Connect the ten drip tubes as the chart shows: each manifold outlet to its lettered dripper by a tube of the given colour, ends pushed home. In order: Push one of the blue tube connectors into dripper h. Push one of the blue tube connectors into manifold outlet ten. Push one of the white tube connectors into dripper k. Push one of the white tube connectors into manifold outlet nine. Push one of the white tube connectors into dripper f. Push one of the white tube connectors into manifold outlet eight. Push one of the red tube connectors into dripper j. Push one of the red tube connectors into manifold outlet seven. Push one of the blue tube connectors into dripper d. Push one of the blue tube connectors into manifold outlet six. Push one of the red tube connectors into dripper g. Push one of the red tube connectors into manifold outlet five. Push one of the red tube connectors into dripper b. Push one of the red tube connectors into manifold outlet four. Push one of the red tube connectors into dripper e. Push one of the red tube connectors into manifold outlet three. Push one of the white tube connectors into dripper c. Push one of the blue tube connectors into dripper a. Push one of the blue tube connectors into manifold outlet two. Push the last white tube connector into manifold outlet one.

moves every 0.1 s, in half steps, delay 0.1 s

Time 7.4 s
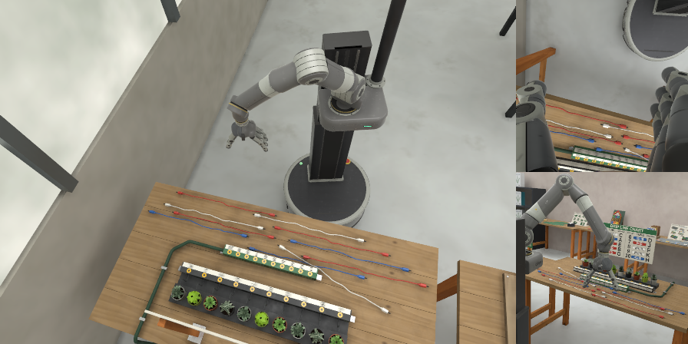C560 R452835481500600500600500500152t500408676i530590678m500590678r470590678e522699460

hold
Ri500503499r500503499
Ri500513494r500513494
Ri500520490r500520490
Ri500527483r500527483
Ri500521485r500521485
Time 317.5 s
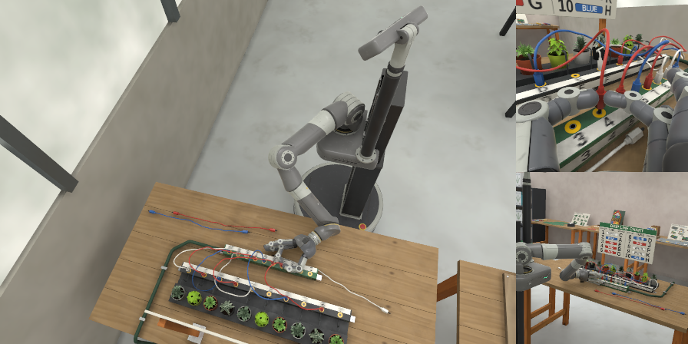C560 R488871343419506442442500581005t500483658i530595676m500512660r470602674e495800437

hold
hold
hold
R500508502
R500512502
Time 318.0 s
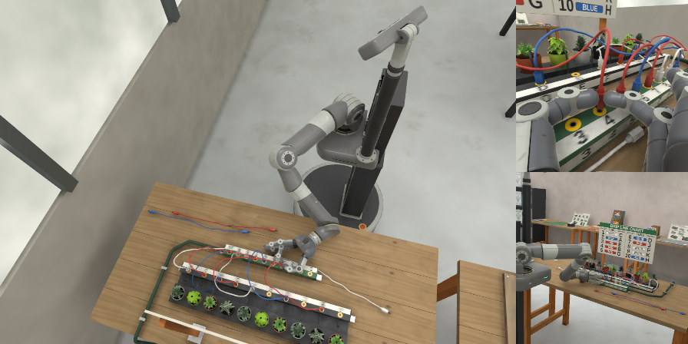C560 R488871343419506442442500581005t500483658i530595676m500512660r470602674e495800437

R500514500
R500518502
R500520502
R500524502
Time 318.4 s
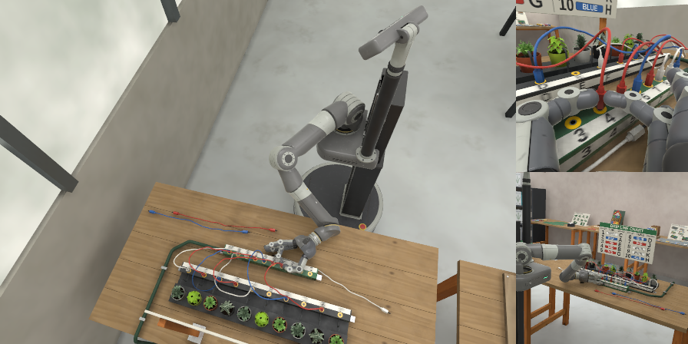C560 R488872343419505442441500581005t500484658i530595676m500512660r470602674e495802437

R500526502
R498528502
hold
hold
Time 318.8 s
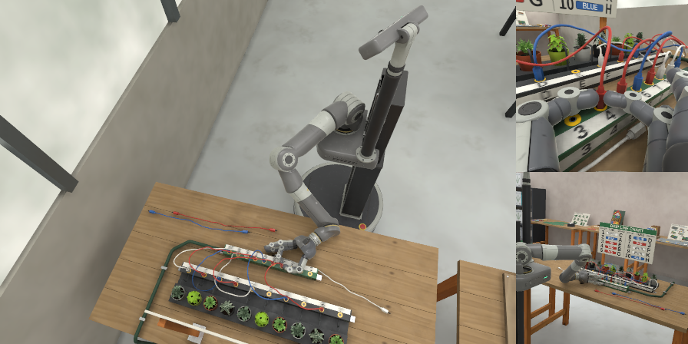C560 R489874343419505441441500581005t500484658i530595676m500512660r470602674e496803436

R498510502t500508495m500486492r500503498
R498500502t500499500m500499500r500501500
R498498500t500498500m500501500
R498498500t500497500m500503500
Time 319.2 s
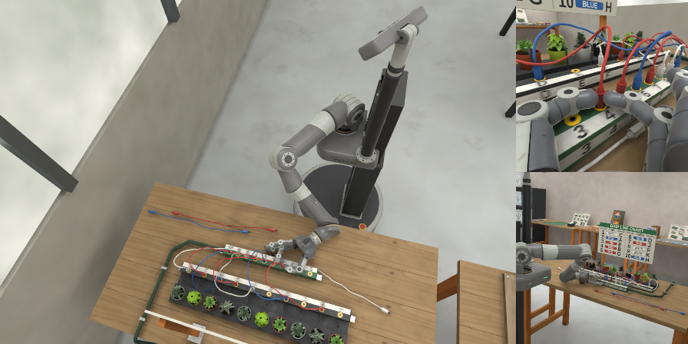C560 R489873343419507442441500581007t500482658i530595676m500512660r470601674e495802437

Rt500496500m500504500
Rt500492501i500508496m500509500r500507496
Ri500516491r500513491
Rt500497500i500517490m500505500r500511492
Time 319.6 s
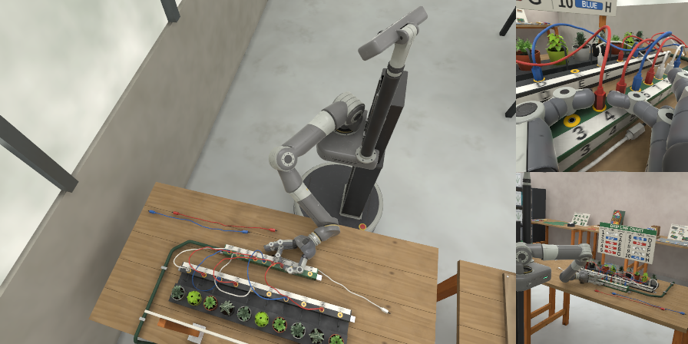C560 R488873343419507442442500581021t500476658i530603672m500520660r470608670e495802437

Ri500516490r500510492
Rt500501500i500512492r500512491
R504498502t500501500i500510492r500510492
R508494506i500507494
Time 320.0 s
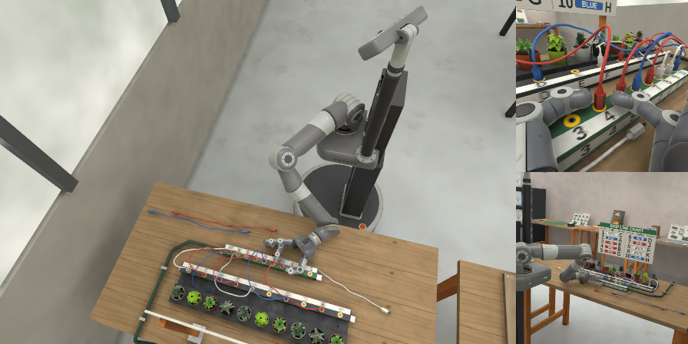C560 R488873343419506442442500581023t500476658i530619662m500521660r470620661e495802437

R516486511500500498500r500503497
R523476517500500492500
R527464523501498482500
R529454531501496470500
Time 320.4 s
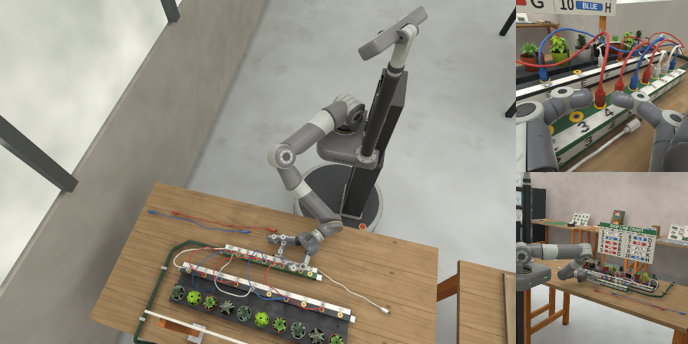C560 R493868347420513441441504581022t500476658i530624657m500521660r470624657e493797440

R527454541501496460500
R522458551502498454500
R516466561506498450500
R512476570506500448500
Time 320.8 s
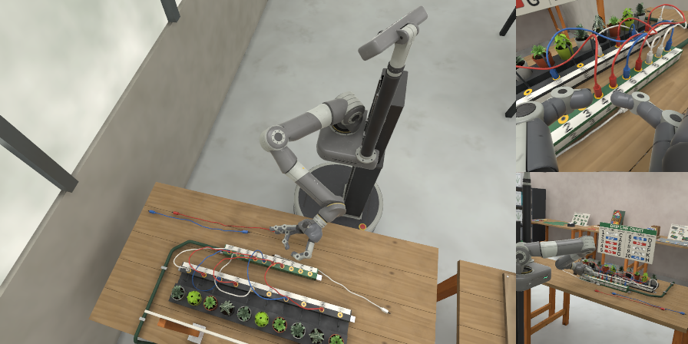C560 R498860358430539440444522580022t500476658i530624657m500521660r470624657e485781456

R502484572506502448500t500501500m500499500
R490488568508504448500
R474490563512508448500e482462629
R462492553514510449500
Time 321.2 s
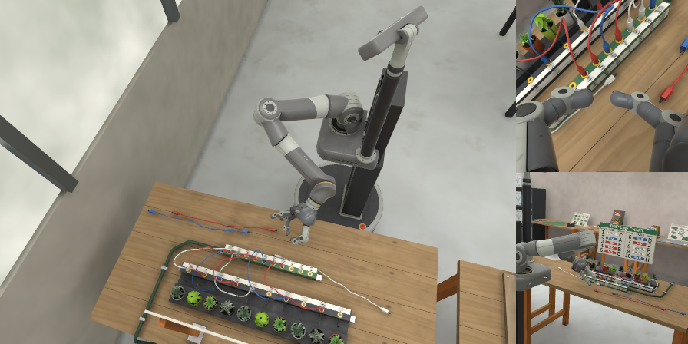C560 R498858371446563445456535583021t500477658i530624657m500521660r470624657e480771476

R449494544516514453500
R445496536520518455500e504476562
R445498532523522457500e505484534
R447502530525526459500e504490510
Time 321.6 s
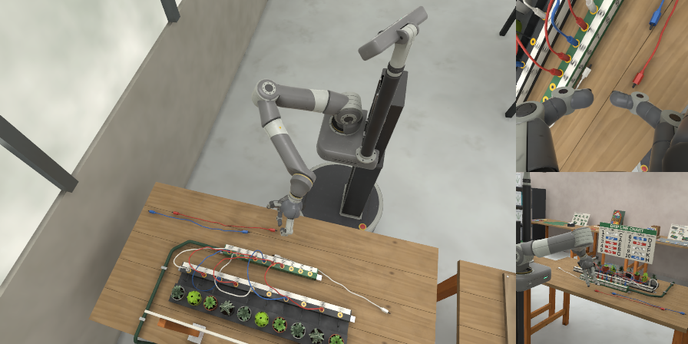C560 R486857382468587463483533593020t500477658i530624657m500521660r470625657e480764497

R455510528527526461500e502500488
R463522523529526463500e497508470
R473538519529526467500e494518454
R482552513527524473500e492530448
